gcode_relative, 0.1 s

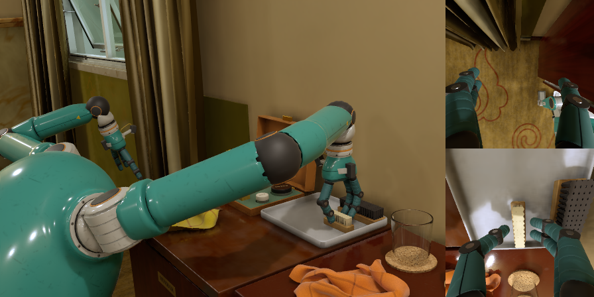R 627 -280 39, 0 0 -100, 100 2 0, 34, tips 0 -26 145, 12 25 147, -12 25 146. L 358 421 42, 33 0 -94, 1 -100 0, 126, tips 0 75 145, 12 -74 147, -12 -74 147. Base. Camera -139 -1131 520, 46 85 -26, 87 -50 -7

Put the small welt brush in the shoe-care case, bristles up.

T1 G91 G1 X0.0 Y0.0 Z0.0 A0.0 B0.0 C0.0 S31.4
T1 M100 (thumb) 0.0 2.5 0.0
T1 M100 (index) 0.0 -2.3 0.1
T1 M100 (middle) 0.0 -1.6 0.0
